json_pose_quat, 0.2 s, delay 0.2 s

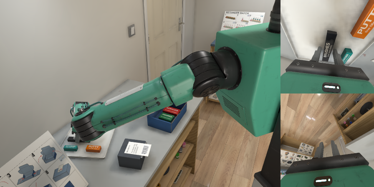R 436 -301 939, 38 0 -92, -1 100 0, 26. L 543 690 844, 13 25 -96, -90 43 -1, 41. Base. Camera -440 587 1649, 83 -23 -52, -31 -95 -7
{"right": {"position": [0.436, -0.301, 0.939], "rotation": [0.195, -0.004, 0.981, 0.000], "gripper": 0.026}, "left": {"position": [0.543, 0.690, 0.844], "rotation": [0.122, -0.528, 0.837, 0.074], "gripper": 0.041}, "base": [0.000, 0.000, 0.000]}

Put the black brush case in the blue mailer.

{"left": {"position": [0.542, 0.690, 0.840], "rotation": [0.122, -0.529, 0.837, 0.074], "gripper": 0.020}}
